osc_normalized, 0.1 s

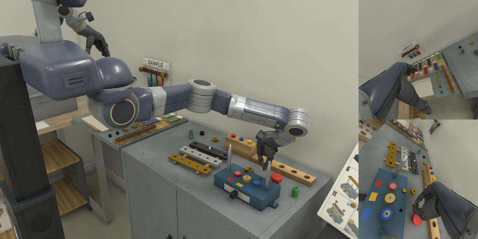R 559 -364 986, 1 0 -100, 39 92 0, 1, tips 15 35 124, 16 58 125, 7 45 63, -10 43 56, -22 41 51. L 322 330 1303, 0 -1 -100, -97 -26 0, 96, tips 15 12 123, 21 -106 124, 4 -106 125, -13 -107 122, -28 -104 102. Base. Camera -254 -840 1555, 61 69 -40, 74 -67 -2

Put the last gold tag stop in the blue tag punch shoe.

[-0.057, -0.023, 0.003, 0.000, 0.004, 0.084, 1.00, 0.000, 0.000, 0.000, 0.000, 0.000, 0.000, 0.000, 0.000, 0.000, 0.000, 0.000, 0.000, 0.000, 0.000, 0.000, 0.000, -0.002, 0.001, 0.000, 0.000, 0.000, -1.00, 0.000, 0.000, 0.000, 0.000, 0.000, 0.000, 0.000, 0.000, 0.000, 0.000, 0.000, 0.000, 0.000, 0.000, 0.000, 0.000, 0.000, 0.000]
